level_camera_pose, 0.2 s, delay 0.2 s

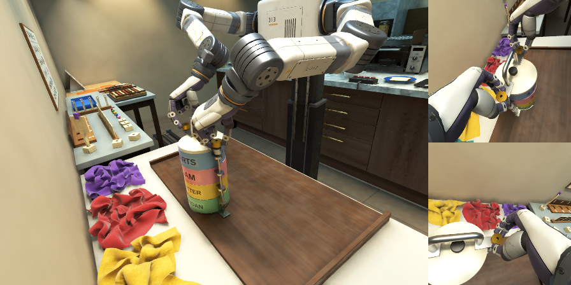R -110 236 638, 1 96 -27, -100 0 -3, 19, tips 14 30 124, 24 64 125, 6 64 125, -10 43 55, -22 42 51. L -18 236 499, 7 96 27, 97 0 -25, 20, tips 15 -29 124, 24 -63 126, 7 -64 126, -10 -43 56, -22 -42 51. Base. Camera 488, -4 43 90, 99 10 0
R473559410501596473400500497019t500500500i500500500m500500500r500500500l500500500 L495559375507596527597500475020t500500500i500500500m500500500r500500500l500500500 B500500500

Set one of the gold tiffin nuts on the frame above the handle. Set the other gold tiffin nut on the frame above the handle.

R473559409510596475407500463027t500497500i500504500m500504500l501499501 L496559375496596527599499515028t500505500i500495500m500495500r500501500
